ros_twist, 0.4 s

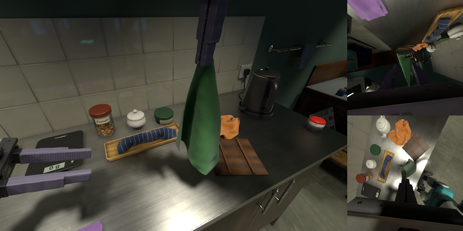R 413 -225 1300, 13 1 -99, -97 -22 -13, 2. L 432 39 1106, 0 -95 -32, 100 -2 4, 50. Base. Head -25 33. Camera 151 -38 1373, 76 -35 -55, -42 -91 0

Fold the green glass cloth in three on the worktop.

right_twist: {linear: {x: 0.001, y: -0.002, z: -0.001}, angular: {x: -0.06, y: -0.02, z: 0.27}}
right_gripper: {position: 0.004}
left_twist: {linear: {x: -0.001, y: -0.029, z: 0.002}, angular: {x: -0.12, y: 0.09, z: 0.03}}
left_gripper: {position: 0.050}
cmd_vel: {linear: {x: 0.000, y: 0.000}, angular: {z: 0.000}}
head: {pan: 0.00, tilt: 0.00}
